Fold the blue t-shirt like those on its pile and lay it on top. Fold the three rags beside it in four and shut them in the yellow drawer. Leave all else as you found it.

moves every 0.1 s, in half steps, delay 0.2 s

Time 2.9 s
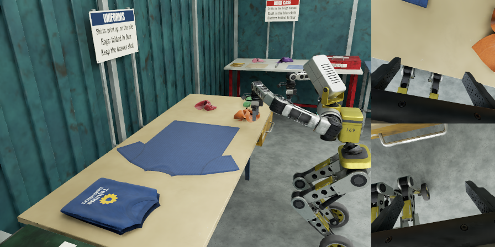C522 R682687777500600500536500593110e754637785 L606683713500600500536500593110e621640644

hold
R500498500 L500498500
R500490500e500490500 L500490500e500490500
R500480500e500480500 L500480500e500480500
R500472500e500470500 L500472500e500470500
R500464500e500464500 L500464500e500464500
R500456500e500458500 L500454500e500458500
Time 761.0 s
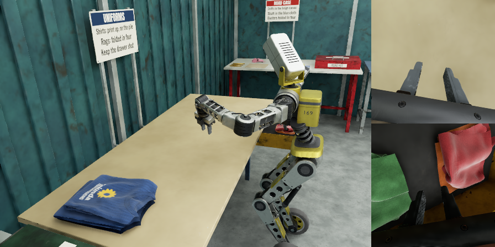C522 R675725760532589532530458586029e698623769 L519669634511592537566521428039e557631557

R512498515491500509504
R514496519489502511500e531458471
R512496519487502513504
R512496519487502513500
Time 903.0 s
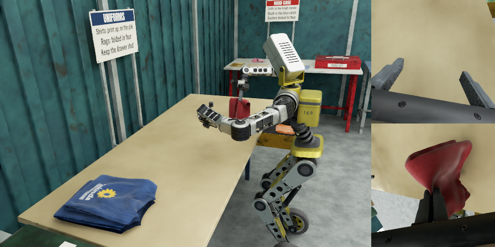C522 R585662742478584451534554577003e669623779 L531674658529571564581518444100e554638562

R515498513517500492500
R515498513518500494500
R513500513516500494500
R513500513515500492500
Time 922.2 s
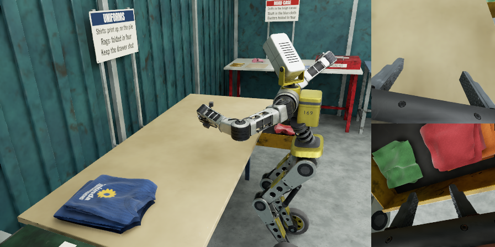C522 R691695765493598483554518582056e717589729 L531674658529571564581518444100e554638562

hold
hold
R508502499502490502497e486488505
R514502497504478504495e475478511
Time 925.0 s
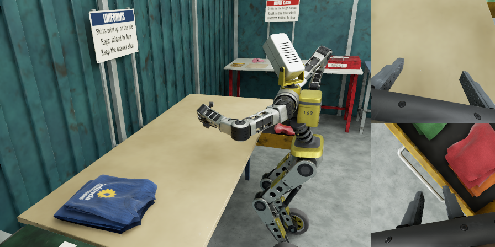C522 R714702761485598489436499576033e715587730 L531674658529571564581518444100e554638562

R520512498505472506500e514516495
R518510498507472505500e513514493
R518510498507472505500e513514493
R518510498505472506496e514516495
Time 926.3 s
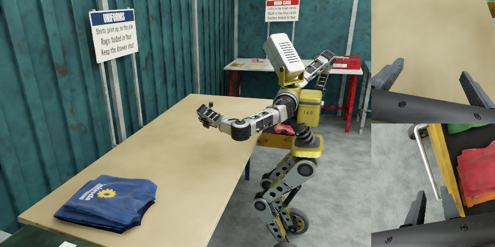C522 R721708760482598490412489547026e721594727 L531674658529571564581518444100e554638562

R502532496502492502500e519532492
R502532496502492502500e518530494
R502532496502494502500e518532494
R497532494
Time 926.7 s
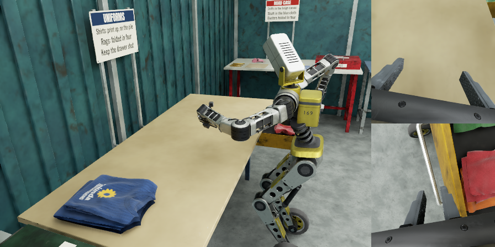C522 R721715759481598490410486542026e725601725 L531674658529571564581518444100e554638562

R494530497
R494528497
R496528496500500500500
R494530497
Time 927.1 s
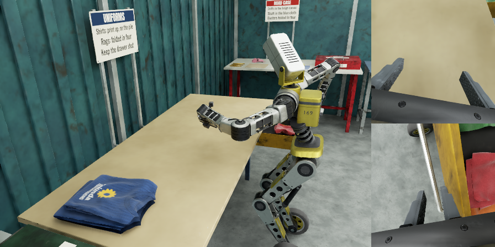C522 R720721759480598490410486540026e727606726 L531674658529571564581518444100e554638562

R494528499
R496518498
hold
hold
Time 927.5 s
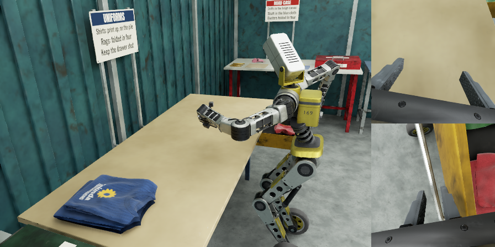C522 R719727758480598490410486540026e728610729 L531674658529571564581518444100e554638562

hold
R500502500
R500506500
R498510500
R498512498
R498512498
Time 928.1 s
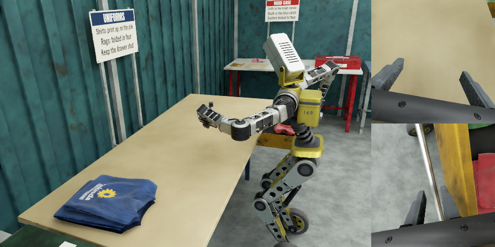C522 R719728758480598490410486540026e728611729 L531674658529571564581518444100e554638562

R500510498
R500510500498500500500
R498512500
R496512498
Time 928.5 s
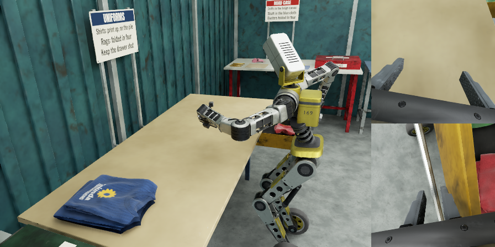C522 R719730758480598490410486540026e728613730 L531674658529571564581518444100e554638562

R498512498
R498510498
R498510498e504512498
R500508498e505512493
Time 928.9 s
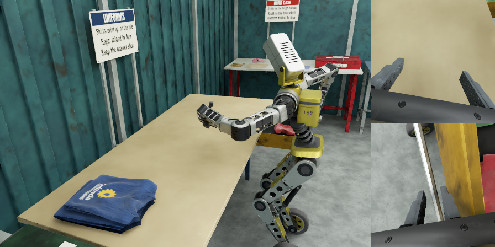C522 R718733757480597489410486540026e729615731 L531674658529571564581518444100e554638562

hold
R500502500
hold
hold
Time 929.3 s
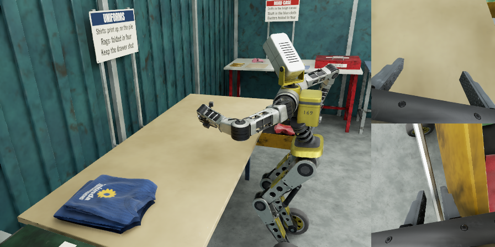C522 R718734757480597489410486540026e729616730 L531674658529571564581518444100e554638562

R500500500500498500496
hold
R500500500500500500500
hold
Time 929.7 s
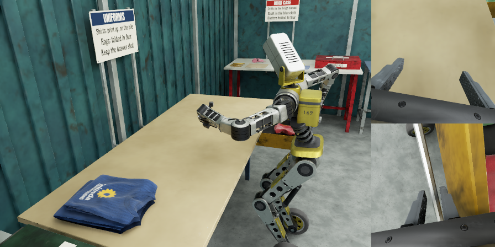C522 R718734757480597489409486540022e729616730 L531674658529571564581518444100e554638562

R500500500500500500495
hold
R500500500500500500495
hold
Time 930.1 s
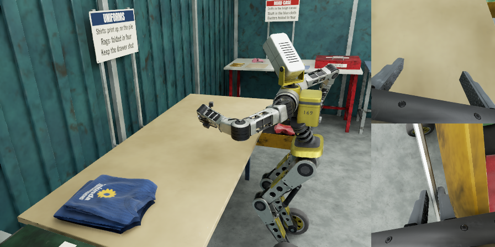C522 R718734757480597489409486540017e729616730 L531674658529571564581518444100e554638562

R504500498500500500496
hold
hold
hold
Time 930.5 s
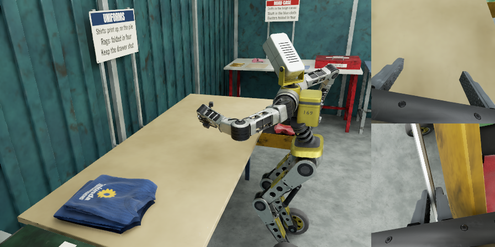C522 R717734757480597490409485540012e729616730 L531674658529571564581518444100e554638562

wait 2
R492500503500500502500
R481500508502500504500
R469500513503500506500
R460500518503500508500
R456500518505500510500
R456500518505500510500
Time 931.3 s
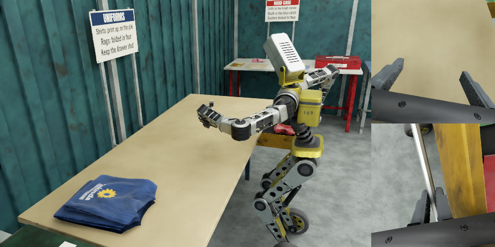C522 R715734758479597490410484540012e729617730 L531674658529571564581519444100e554638562

R456502518505500510500
R456502518505500510500
R456502518505500512500
R456502518503500512500
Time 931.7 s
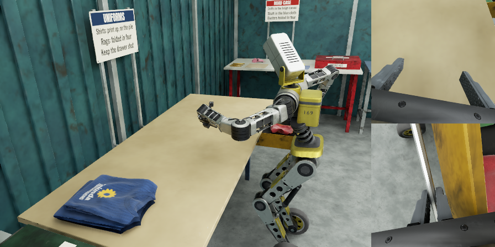C522 R709734761475596493411479540012e729618731 L531674658529571564581519444100e554638562

R454502519503500512500e499512508
R454502519505500512500
R454502519505500512500
R456502518505500510500
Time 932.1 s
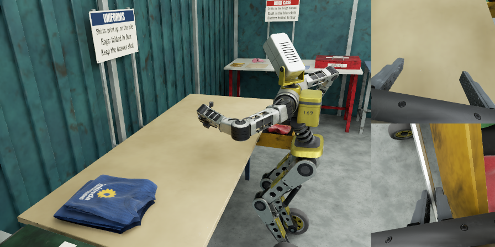C522 R703734764469595494412474539012e729620732 L531674658529571564581519444100e554638562

R454502519505500510500
R454502519505500512500
R456502518505500512500
R458502518505500512500
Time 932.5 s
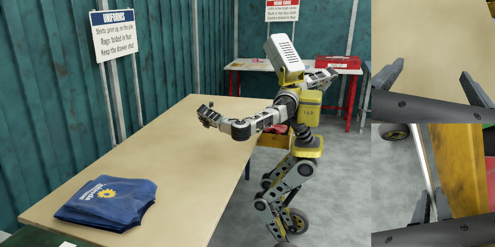C522 R696734767465593497413468539012e729622732 L531674658529571564581519444100e554638562

R456502518505500510500
R458502518503500510500
R467502513
hold
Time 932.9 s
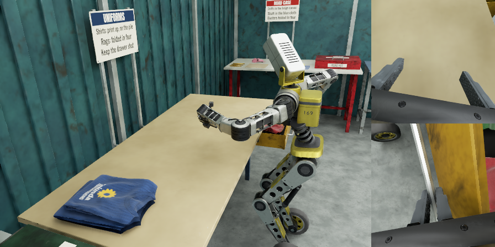C522 R690734769460591499415463538012e729625733 L531674658529571564581519444100e554638562

hold
hold
R477502508505500508500e500510502
R465500514505500512500
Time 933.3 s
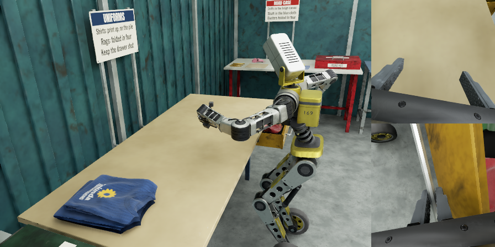C522 R688734770458591499416462538012e729625733 L531674658529571564581519444100e554638562

R459500516505500514500
R459500516505498514500e508534483
R461500516507500513500
R461500516507500513500
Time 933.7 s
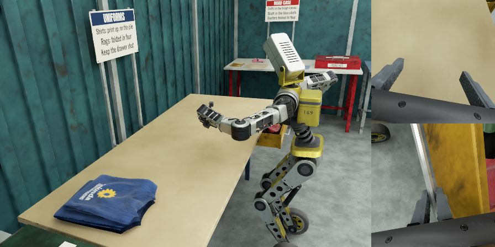C522 R684734772452588502418455536012e730629731 L531674658529571564581518444100e554638562

R459498516505498514500
R459498514505498514500
R459498514506498516500
R461498514506498516500
